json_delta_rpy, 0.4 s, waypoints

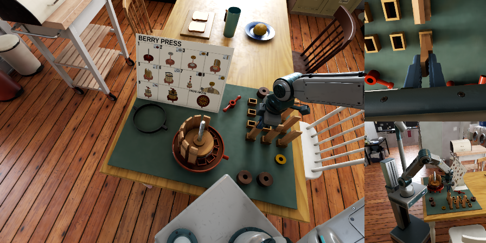R 413 274 144, 0 -1 -100, -77 -63 1, 10. Base. Head 52 61. Camera -36 202 763, 30 38 -87, 79 -61 0

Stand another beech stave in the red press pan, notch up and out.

{"arm": {"position": {"x": 0.1, "y": 0.1, "z": 23.9}, "grip": 0.00}, "base": {"forward": 0.1, "left": 0.0, "turn_left": 0.0}}
